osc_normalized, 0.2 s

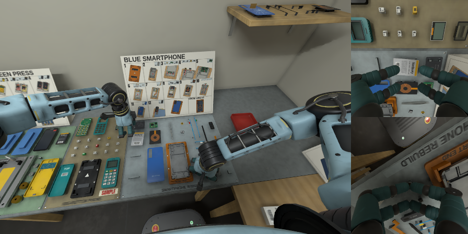R 300 -152 4, 9 -5 -99, 51 86 0, 0, tips 19 -8 109, 19 9 109, -19 6 108, -19 -7 108. L 512 157 75, 0 0 -100, 100 -2 0, 31, tips 19 23 109, 19 -24 109, -19 -24 109, -19 24 109. Base. Head -8 50. Camera 130 -10 600, 64 -8 -77, -13 -99 0

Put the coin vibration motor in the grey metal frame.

[0.005, 0.000, 0.020, 0.000, 0.000, 0.000, 1.00, 0.000, 0.000, 0.000, 0.000, 0.000, 0.000, 0.000, 0.000, 0.000, 0.000, 0.000, 0.000, 0.000, 0.000, 0.000, 0.000, 0.000, 0.000, 0.45, 0.000, 0.000, 0.000, 0.000, 0.000, 0.000, 0.000, 0.000, 0.000, 0.000, 0.000, 0.000, 0.000, 0.000, 0.000, 0.000, 0.000]
